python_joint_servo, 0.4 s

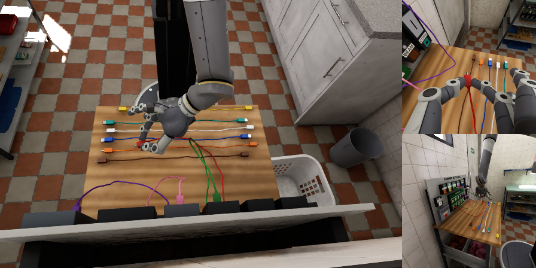R joints 13 60 16 112 103 -65 96, 543 -168 936, 10 -67 -73, -99 -12 -3, 10, tips 0 -19 176, 30 97 175, 0 14 178, -30 101 174. Torso joints 966. Camera 862 -120 1565, -45 17 -88, 16 98 11
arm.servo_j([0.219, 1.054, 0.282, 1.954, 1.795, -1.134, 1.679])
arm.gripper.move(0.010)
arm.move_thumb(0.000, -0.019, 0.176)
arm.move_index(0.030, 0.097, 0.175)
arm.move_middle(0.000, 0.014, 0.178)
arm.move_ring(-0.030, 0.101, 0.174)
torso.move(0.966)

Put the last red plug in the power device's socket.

arm.servo_j([0.107, 0.947, 0.359, 2.146, 1.754, -1.204, 1.767])
arm.gripper.move(0.000)
arm.move_thumb(0.000, 0.001, 0.167)
arm.move_index(0.030, 0.094, 0.176)
arm.move_middle(0.000, -0.015, 0.163)
arm.move_ring(-0.030, 0.098, 0.176)
